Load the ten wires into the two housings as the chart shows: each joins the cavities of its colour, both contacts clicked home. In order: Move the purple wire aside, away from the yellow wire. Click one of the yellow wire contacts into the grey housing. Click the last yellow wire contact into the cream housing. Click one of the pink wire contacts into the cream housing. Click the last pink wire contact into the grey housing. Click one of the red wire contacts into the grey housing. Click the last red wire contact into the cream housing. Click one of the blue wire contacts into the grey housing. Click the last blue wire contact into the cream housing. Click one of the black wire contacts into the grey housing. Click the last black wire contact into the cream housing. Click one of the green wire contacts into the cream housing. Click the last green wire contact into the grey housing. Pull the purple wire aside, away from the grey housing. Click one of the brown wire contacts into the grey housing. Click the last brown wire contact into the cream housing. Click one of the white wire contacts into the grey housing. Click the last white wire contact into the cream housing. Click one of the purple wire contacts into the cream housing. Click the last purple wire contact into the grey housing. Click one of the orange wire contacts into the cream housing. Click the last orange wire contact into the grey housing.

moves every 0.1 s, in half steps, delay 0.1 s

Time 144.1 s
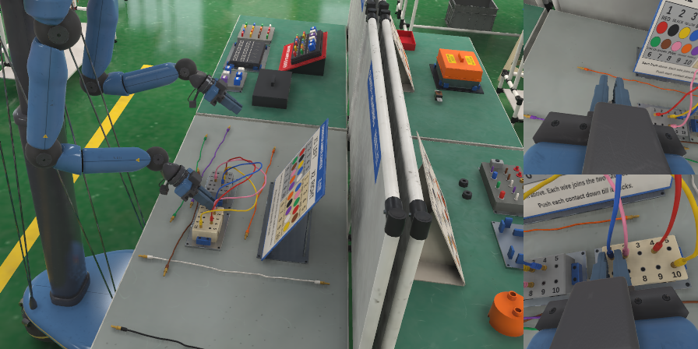C534 R475779618576564492489500401012e355724597 L493744709581558491489500401012e367725711

R428468509502500502500
R431480507
R445492506500500502500
R470498504500500502500
hold
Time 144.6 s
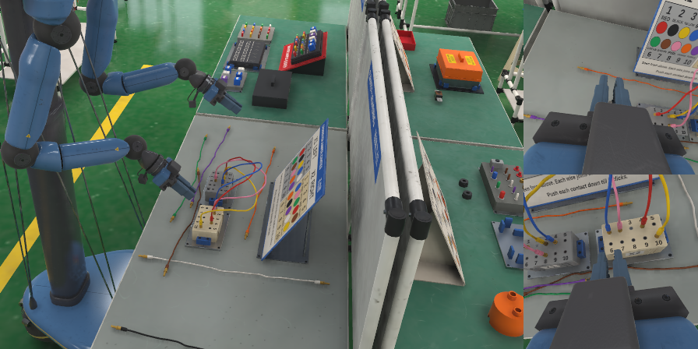C534 R458773620575566492489500401012e345720587 L493744709581558491489500401012e367725711

hold
hold
hold
B497494500
B493484500
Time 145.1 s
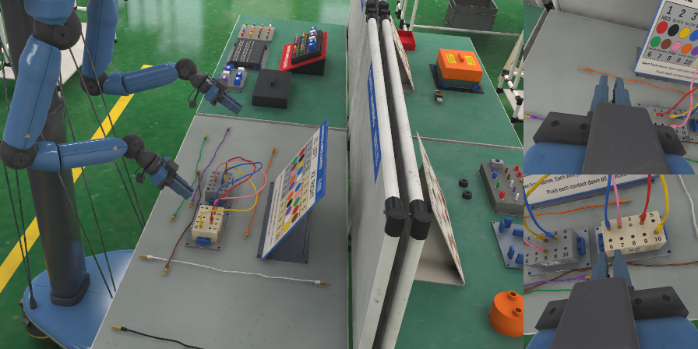C534 R459773620575566492489500401012e345720587 L493744709581558491489500401012e366725710

B489474500
B487469499
B486469499
B488474500
R501500504 B493483500
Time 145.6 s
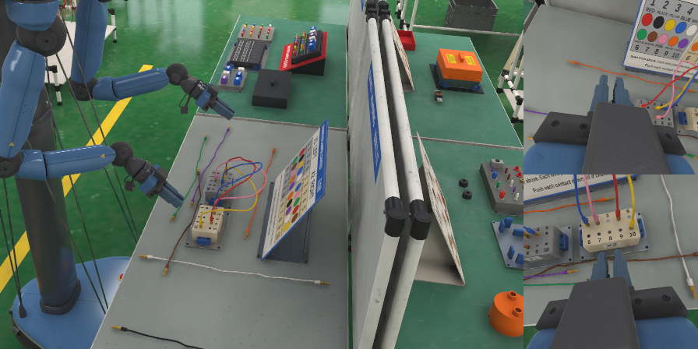C534 R450773605575566492489500401012e336720572 L485743694581558491489501401012e358725696

hold
hold
hold
hold
hold
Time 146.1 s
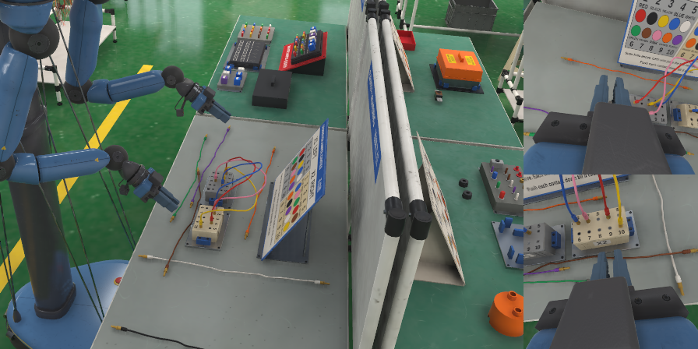C534 R450773604575566492489500401012e336720571 L485744693581558491489500401012e358725695

hold
hold
hold
hold
R498498481502500511503
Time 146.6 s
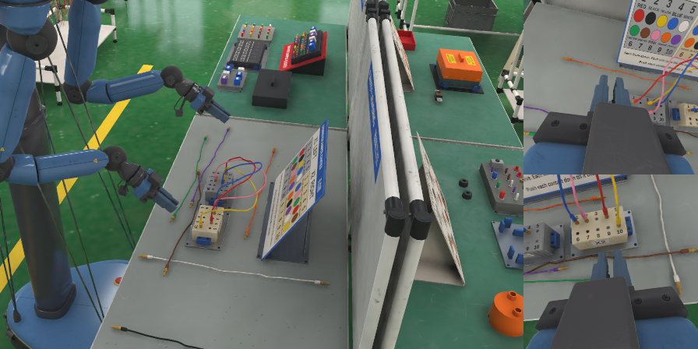C534 R449773603575566492489500401012e336720571 L484744692581558491489500401012e358725695

R492494455504502519500
R486490435505504526500
R482490424503502531500
R483488420505502534500
R485490419505502534500
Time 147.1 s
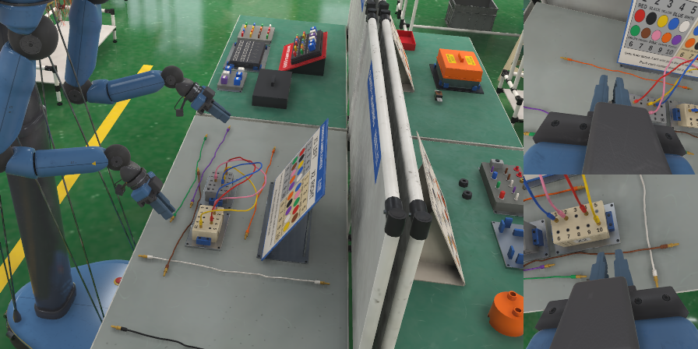C534 R446771588558581493487501401015e333720588 L484744692581558491489500401012e358725695

R487492413504502536500
R486492409502504537500
R483492404502504535500
R479494399502504535500
R478494397503504533500
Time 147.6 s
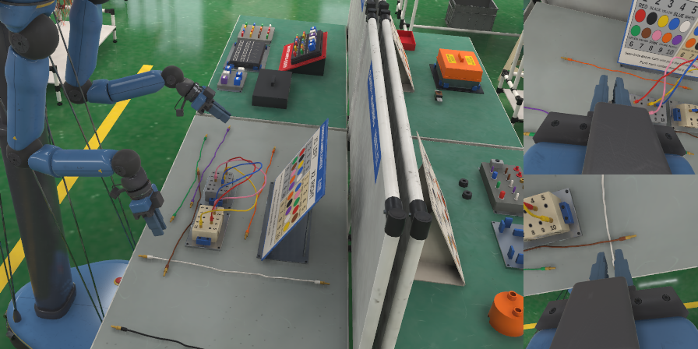C534 R442769563530595496485501401015e354726595 L484744692581558491489500401012e358725695

R478498397501504531500
R480502397502502529500
R479504399502502529500
R480508397500504529500
R482512398500504529500
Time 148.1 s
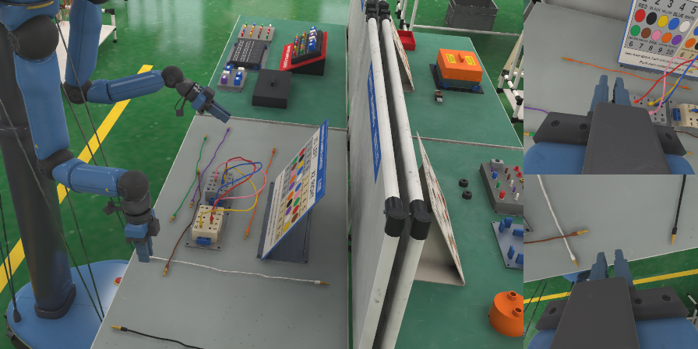C534 R436769535503600499483499401015e375727583 L484744692581558491489500401012e358725695

R481516400502502529500
R481518401503502531500
R483522410505504534500
R486526425506504536500
R490532444506504536500
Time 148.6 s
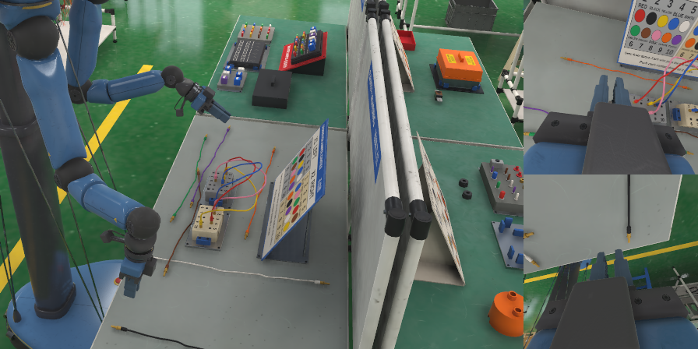C534 R431774509475597504481499402015e393721563 L484744692581558491489500401012e358725695

R494538464507504532500
R498546483505502524500
R499546496503500513500
R500528502501500506500
R502508502
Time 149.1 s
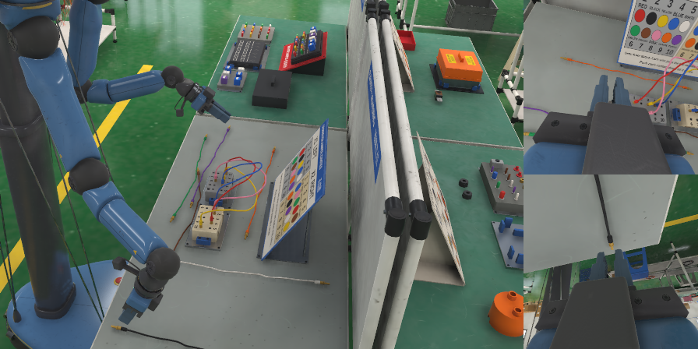C534 R430786503454588511479501402015e404713552 L484744692581558491489500401012e358725695

hold
hold
R488520499500502500500
R478540499500504500500
R482540500
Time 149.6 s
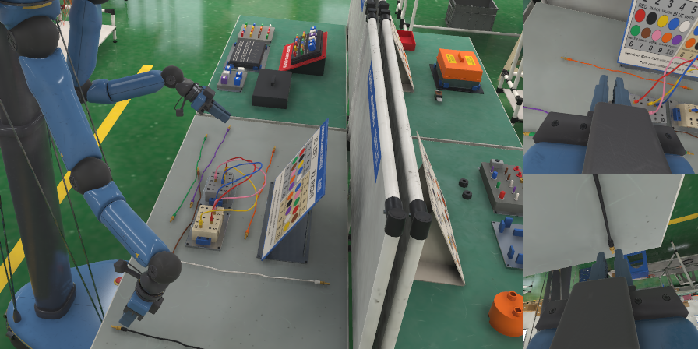C534 R428789503454588511477500403015e403713552 L484744692581558491489500401012e358725695

R494528501
R500518500
R502510500
R500506500
hold
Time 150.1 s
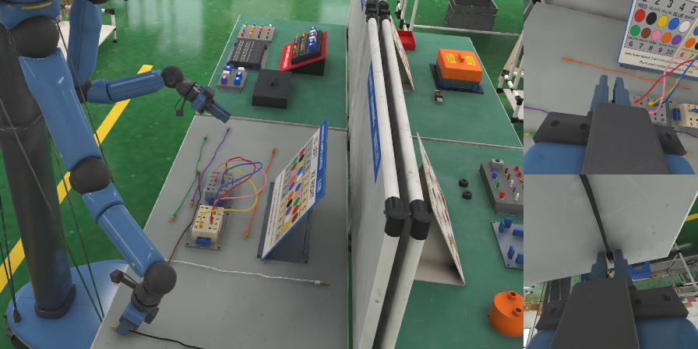C534 R427795503454588511477500403015e404711550 L484744692581558491489500401012e358725695

hold
R500504500500500498485
hold
hold
hold
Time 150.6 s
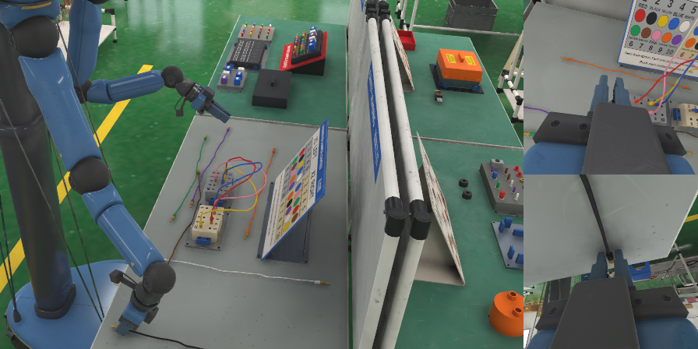C534 R427795503455588511477500403015e404712550 L484744692581558491489500401012e358725695

hold
hold
hold
hold
R500482500495500493500
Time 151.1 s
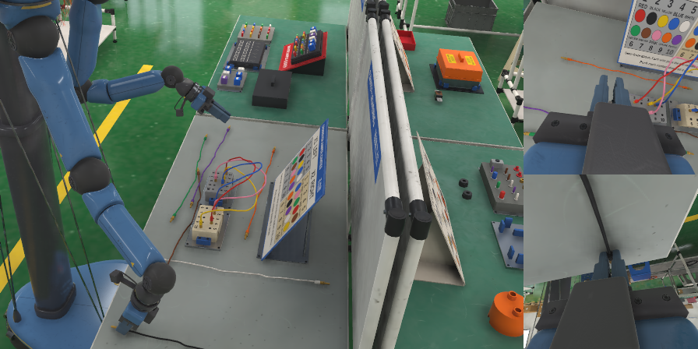C534 R427795503455588511477500403008e404712550 L484744692581558491489500401012e358725695

R500458500490500488500
R489434502484498488500
R480420506479498493500
R472412508474498496500
R467406509470496495500
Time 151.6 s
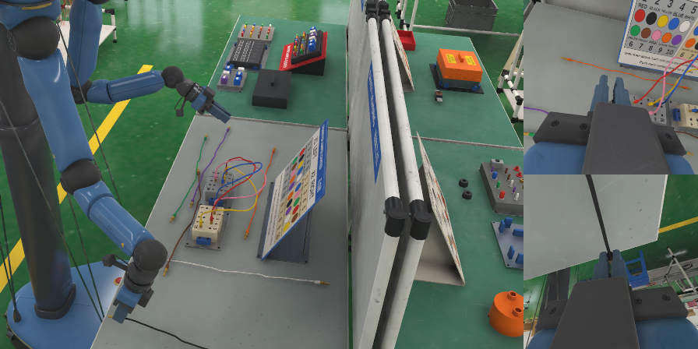C534 R425780503463593497478488403008e391722565 L484744692581558491489500401012e358725695

R465406509466496495500
R467408511464494494500
R468408513464494494500
R467408517467494493500
R472406523467494491500
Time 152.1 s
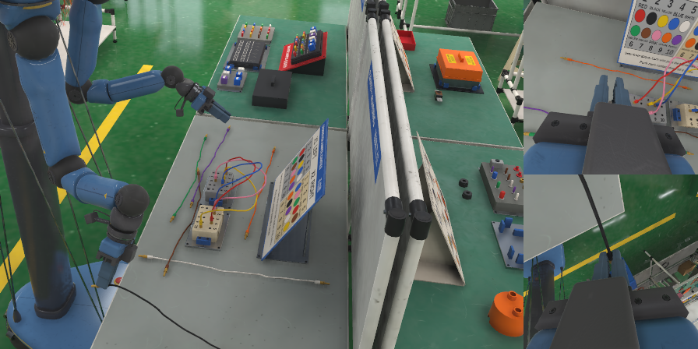C534 R416754506471589466481460411008e377727580 L484744692581558491489500401012e358725695

R478402526470494489500
R496410536475494484500
R520426549479494477500
R544450559488492473500
R568476564499490469500
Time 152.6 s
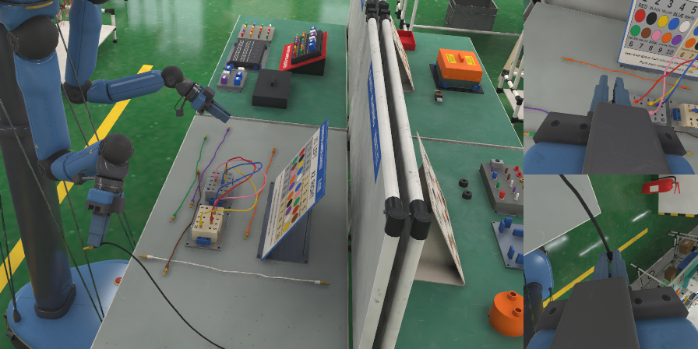C534 R416732516488582444477443421008e369728589 L484744692581558491489500401012e358725695

R582500563508490471500
R589516561515490477500
R590526557516492485500
R588532555512496492500
R577530548
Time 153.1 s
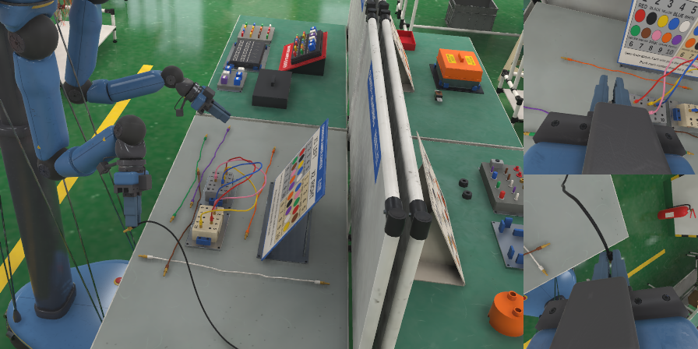C534 R438734533508587451473455415008e373728587 L484744692581558491489500401012e358725695

R559524538504500499500
R538514525
R516504510
hold
R498500500
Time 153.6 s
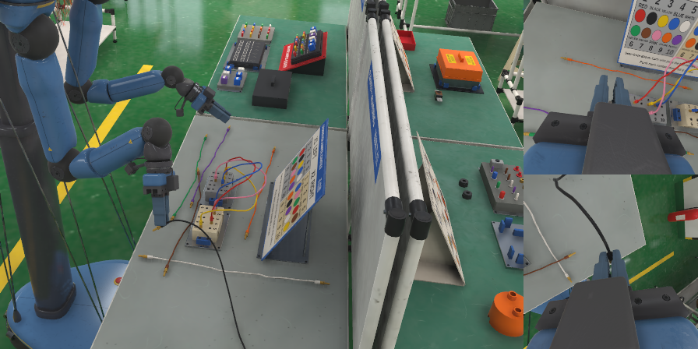C534 R449738540509588453472457414008e378727586 L484744692581558491489500401012e358725695

hold
hold
hold
hold
B498506500
B496517500
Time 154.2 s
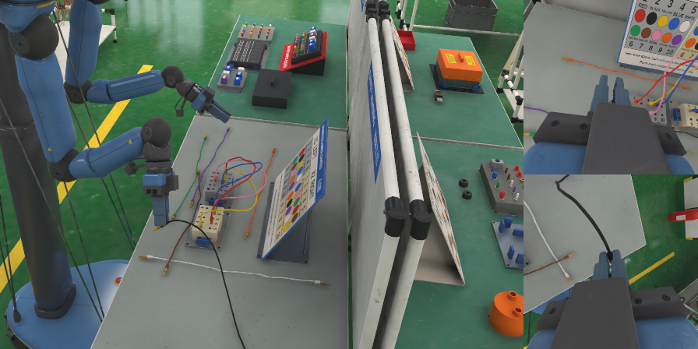C534 R449739540509588454473458414008e377727587 L484744693581558491489500401012e357725696

B494528500
B492536500
B491542501
B490545501
B490543501
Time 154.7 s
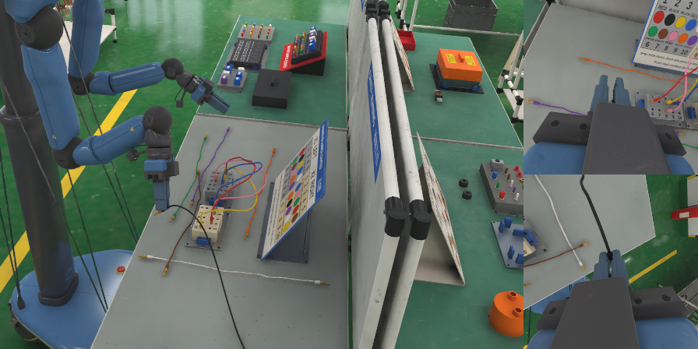C534 R447738562509588453473457414008e375727607 L482744714581558491489500401012e355725716

B491538500
B493531500
B495522500
B498512500
hold
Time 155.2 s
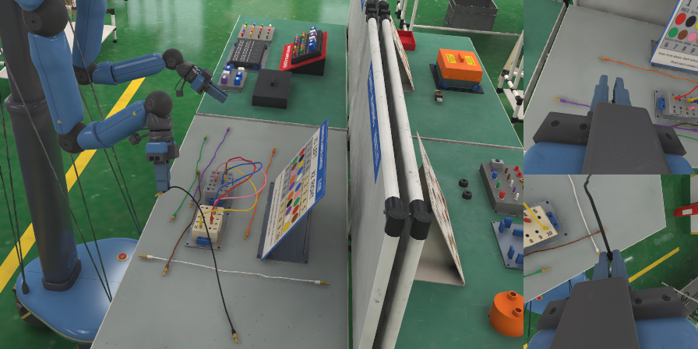C534 R445738577509588453473457414008e374727623 L480744730581558491489500401012e353725731

hold
hold
hold
hold
hold
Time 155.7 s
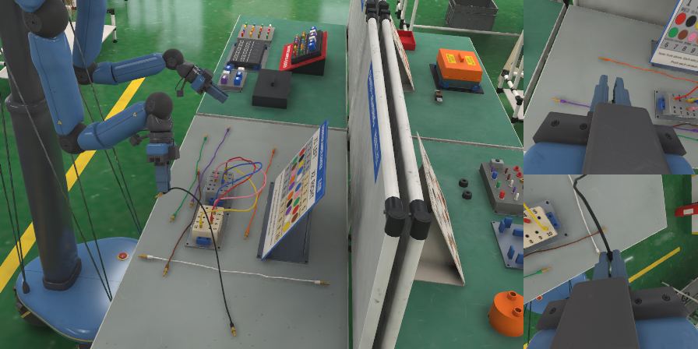C534 R445739576509588454473457414008e374727622 L480744729581558491489500401012e354725731

hold
hold
hold
hold
hold
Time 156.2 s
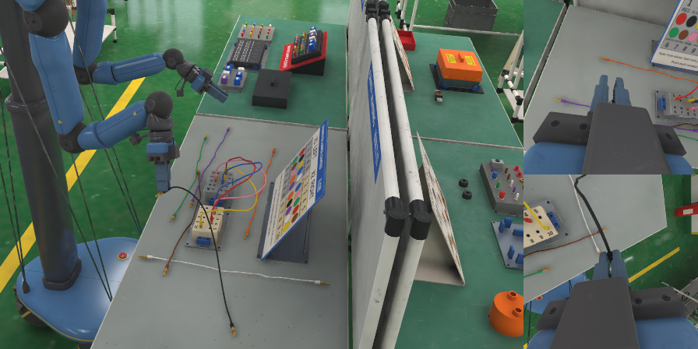C534 R445739576509588454473457414008e374727623 L480744729581558491489500401012e354725731

R504502530501498496500
R511508562502498490500
R515512587505498487500
R517514600505496485500
R519516607506496483500
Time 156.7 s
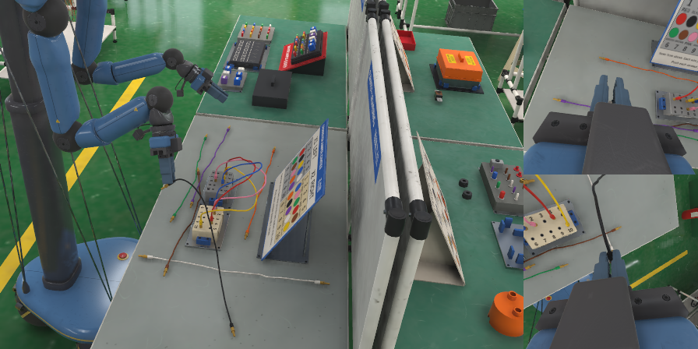C534 R448741594518588456471462412008e368728625 L480744729581558491489500401012e354725731

R521516609508496481500
R521518609508494481500
R521520607508494481500
R523520608508494481500
R523520608506496481500
